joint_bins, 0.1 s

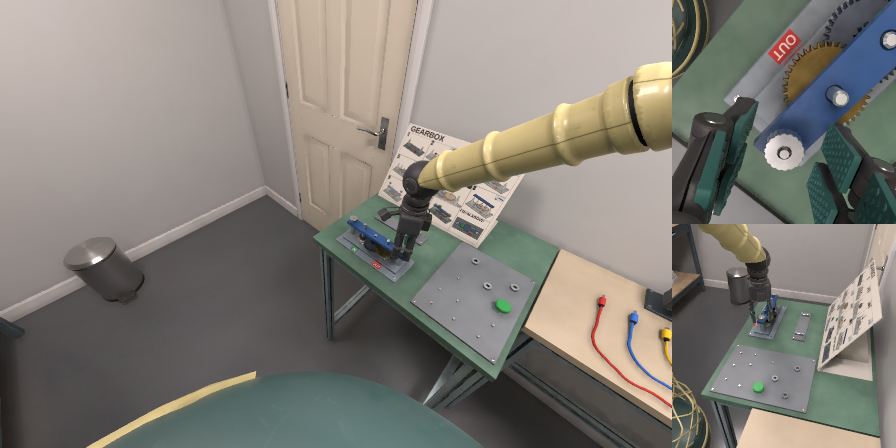R joints 127 -4 49 102 -51 -47 146, 614 206 90, 0 2 -100, 94 35 1, 48. Torso joints 656. Camera 115 52 641, 57 45 -69, 63 -78 0

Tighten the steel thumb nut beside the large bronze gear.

128 128 128 128 128 128 128 124 128
